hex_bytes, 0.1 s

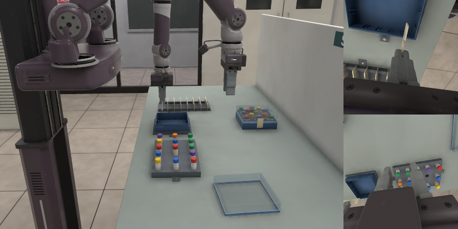R 185 282 969, 0 100 0, 1 0 -100, 36. L -47 419 1282, -1 100 2, -100 -1 0, 1. Base. Camera 510, -1 35 93, 100 1 0

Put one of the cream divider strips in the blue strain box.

7FD8047FF8008008009EF9327E58008027F5800FFF800800800
